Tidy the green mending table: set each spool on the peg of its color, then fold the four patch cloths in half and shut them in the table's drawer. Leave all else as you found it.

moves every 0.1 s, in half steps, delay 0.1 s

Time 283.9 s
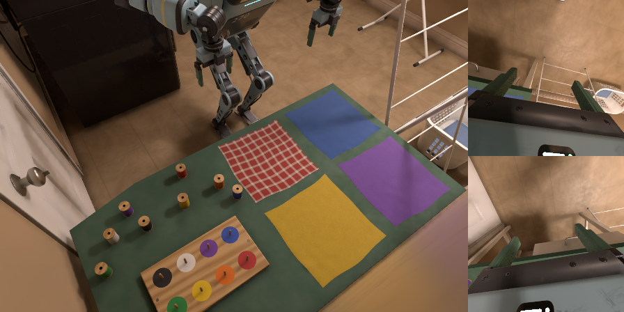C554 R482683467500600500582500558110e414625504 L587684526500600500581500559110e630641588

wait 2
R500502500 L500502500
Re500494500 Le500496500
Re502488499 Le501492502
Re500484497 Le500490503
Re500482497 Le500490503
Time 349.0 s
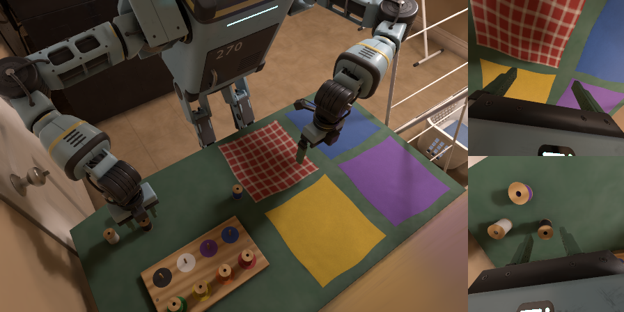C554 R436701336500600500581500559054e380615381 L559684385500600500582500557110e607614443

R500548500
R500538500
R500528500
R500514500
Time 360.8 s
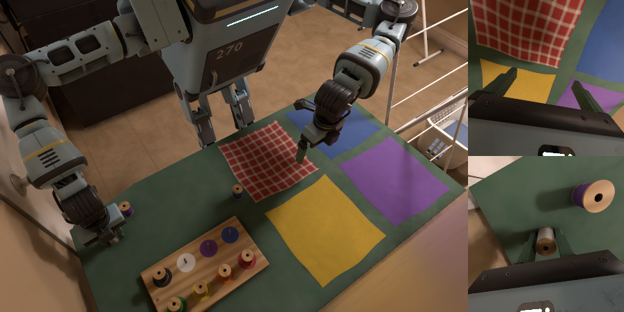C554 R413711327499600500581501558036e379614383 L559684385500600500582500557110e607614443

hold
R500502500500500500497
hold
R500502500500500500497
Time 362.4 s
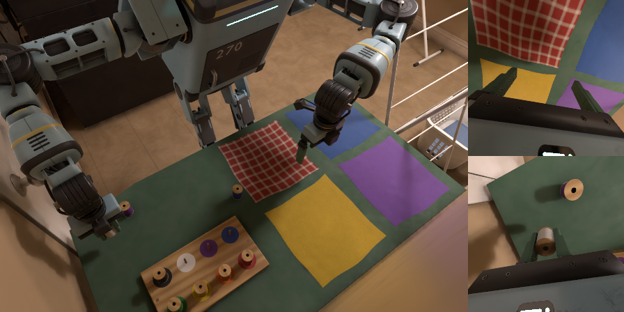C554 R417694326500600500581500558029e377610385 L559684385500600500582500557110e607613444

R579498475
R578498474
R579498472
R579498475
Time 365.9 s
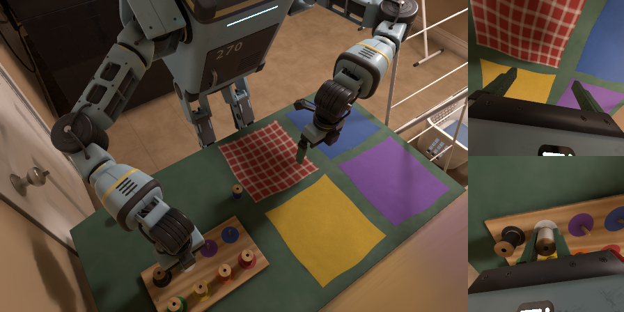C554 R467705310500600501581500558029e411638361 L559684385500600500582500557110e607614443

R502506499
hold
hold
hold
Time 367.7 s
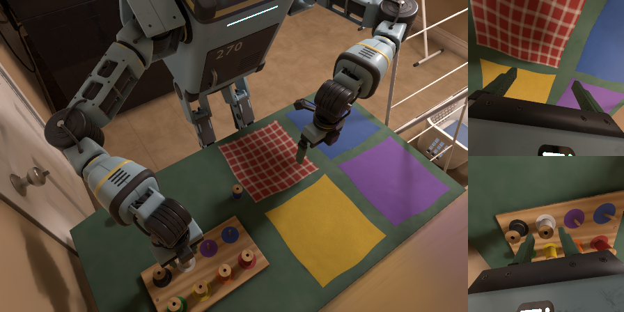C554 R467694310501600500581500558048e409635361 L559684385500600500582500557110e607614444

hold
R500500500
R497498502500500500503
R487494512
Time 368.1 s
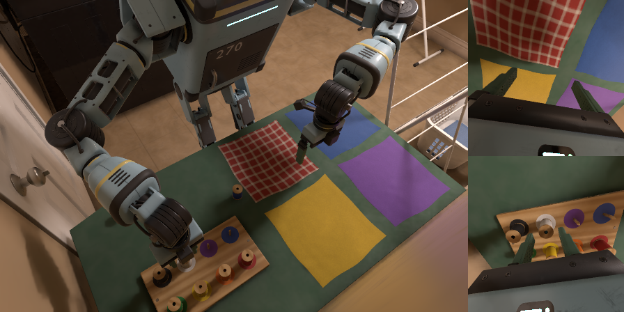C554 R467694310500600500581500558050e409634361 L559684385500600500582500557110e607614443

R471490525
R449490539
R435492550
R430498556
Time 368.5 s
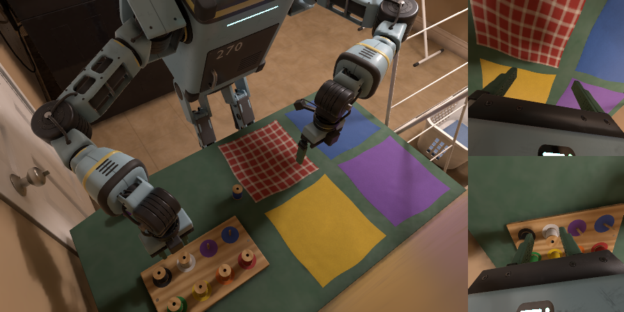C554 R459692316500600500581500558051e402632364 L559684385500600500582500557110e607614443

R431502558500500500503
R429504559
R431504558502500499504
R428504557
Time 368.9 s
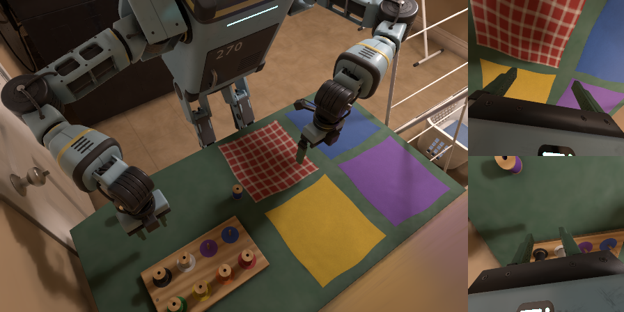C554 R444692328500600499581501558051e387622374 L559684385500600500582500557110e607614444

R430504556
R430504556e461442557
R432506556
R442518549
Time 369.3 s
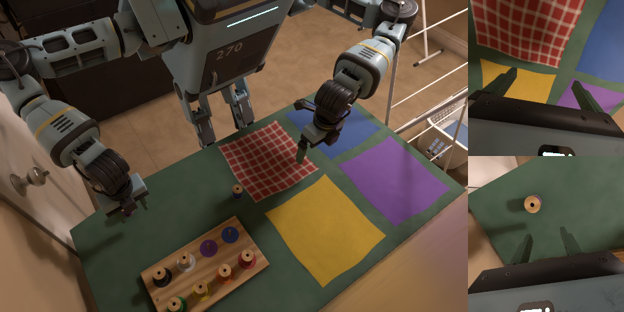C554 R428693341500600499581500558055e377609386 L559684385500600500582500557110e607614443

R452530539
R470544523
R486546511503500500497
R495548504
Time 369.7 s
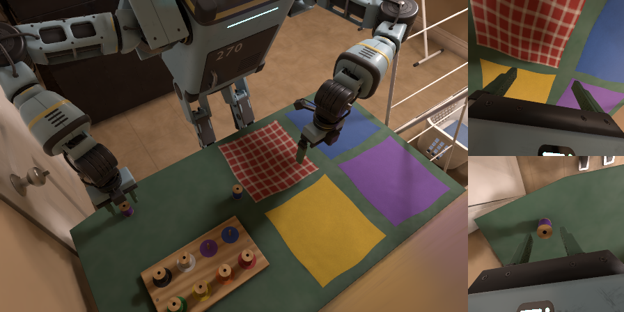C554 R420700348500600500581500558053e374602393 L559684385500600500582500557110e607614443

R498548501500500500500
R500540500
R500528500
R500514500
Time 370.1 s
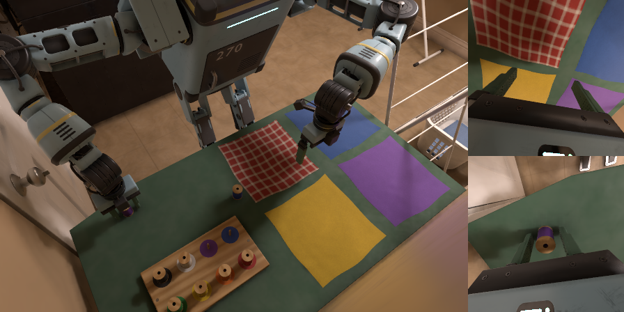C554 R419710348500600500581500558052e375606389 L559684385500600500582500557110e607614443

R500504500500500500497
hold
hold
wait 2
R500502500500500500497
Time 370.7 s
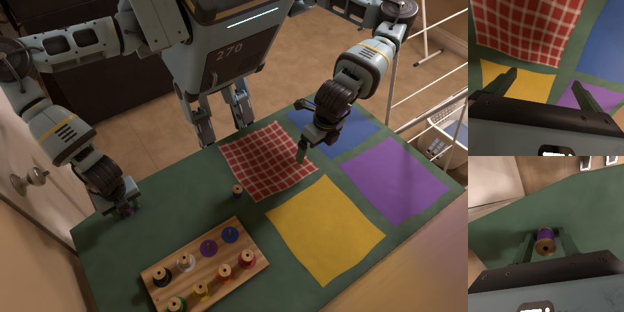C554 R419711348500600500581500558049e375607389 L559684385500600500582500557110e607614443

hold
R500502500500500500497
hold
R500502500500500500497
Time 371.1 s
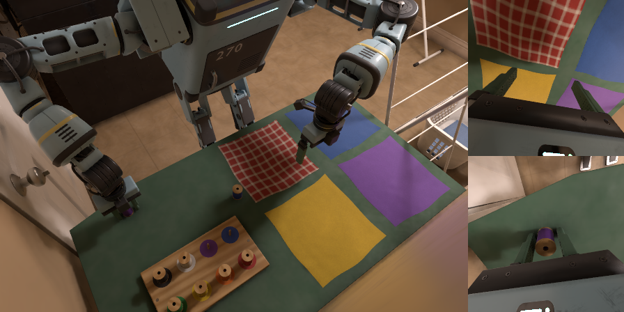C554 R419711348500600500581500558043e375607389 L559684385500600500582500557110e607614443

hold
R501500502500500500497
hold
R500500500500500500497
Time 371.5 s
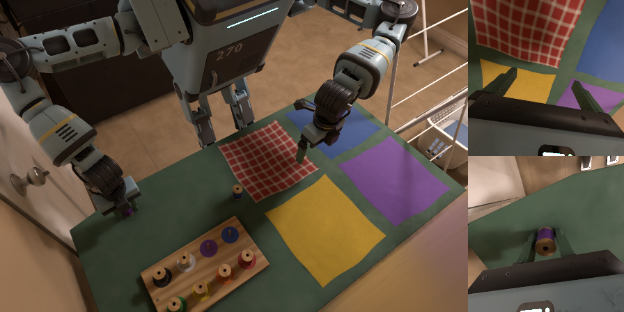C554 R419711348500600500581500558037e375607389 L559684385500600500582500557110e607614443

hold
R500500500500500500497
hold
R500500500500500500497
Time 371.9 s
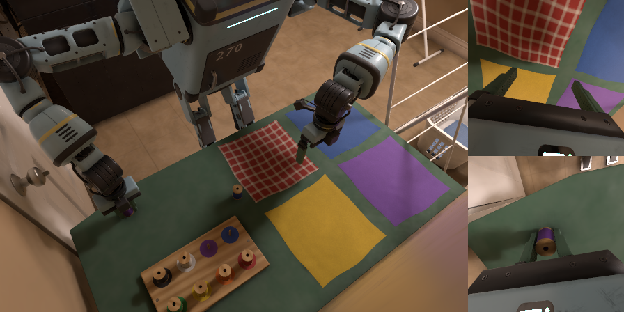C554 R419711348500600500581500558031e375607389 L559684385500600500582500557110e607614443

hold
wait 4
R500488500 Le494492502
R502472499
R500454497
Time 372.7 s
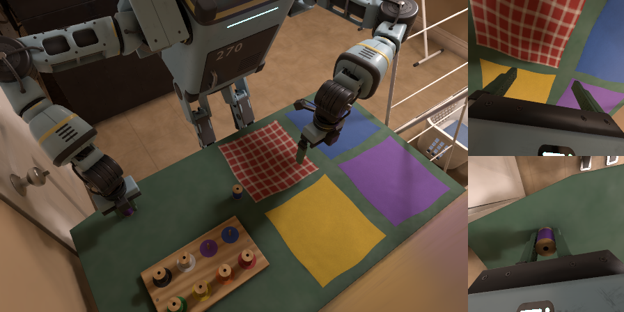C554 R419710348500600500581500558030e375607389 L559684385500600500582500557110e607614443

R506444498
R520430490
R535434483
R556460475
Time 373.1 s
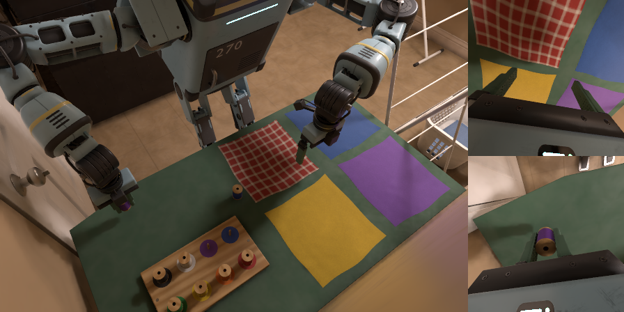C554 R421698347500600500581500558030e374602392 L559684385500600500582500557110e606613444

R571488468
R578500464
R578498464
R578498464
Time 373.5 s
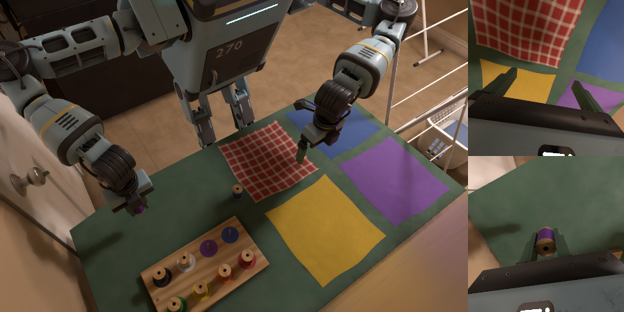C554 R435692341500600500581500558030e378610384 L559684385500600500582500557110e606613444

R578498464
R578500464
R579500465
R578498464e562542456
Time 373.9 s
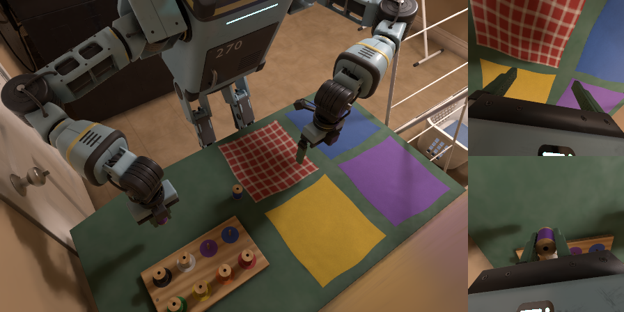C554 R452692333500600501581500558030e388624373 L559684385500600500582500557110e606613444

R578498464
R576498465
R576502468
R564508472
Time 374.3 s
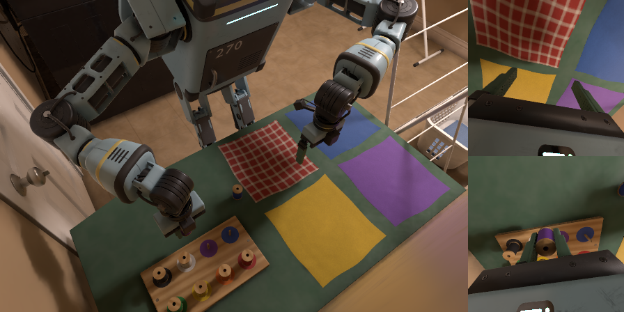C554 R469692325500600501581500558030e403632364 L559684385500600500582500557110e606613444

R547516479
R529516485
R520512490
R511506494
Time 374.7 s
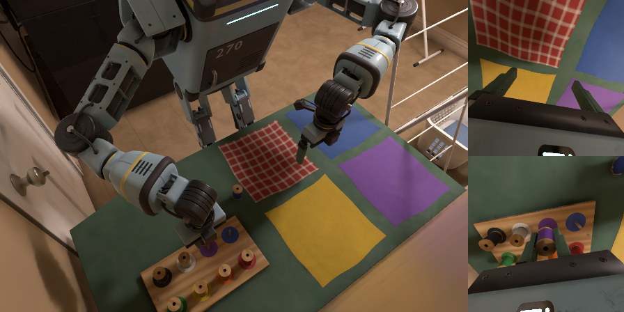C554 R480695320500600501581500558030e414637360 L559684385500600500582500557110e606613444

R503502498497500500500
hold
hold
R500506500
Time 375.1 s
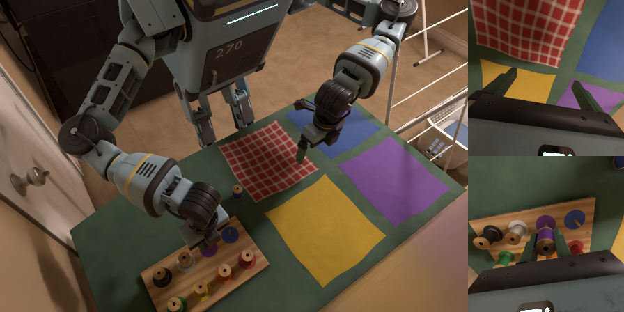C554 R481695320500600500581500558030e415638359 L559684385500600500582500557110e606613444

R502510499
R502510499
R500508500
R498510501
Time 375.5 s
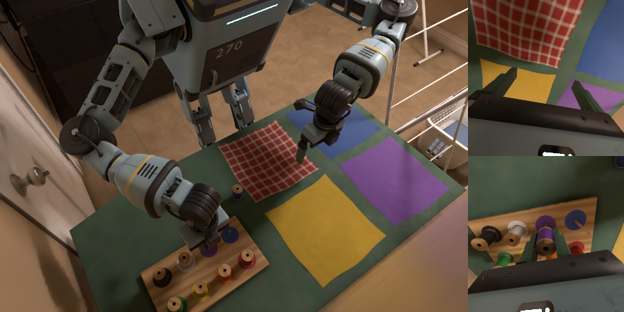C554 R482697319500600500581500558030e416638360 L559684385500600500582500557110e606613444

R500512500
R500516500
R500516500
R500510500
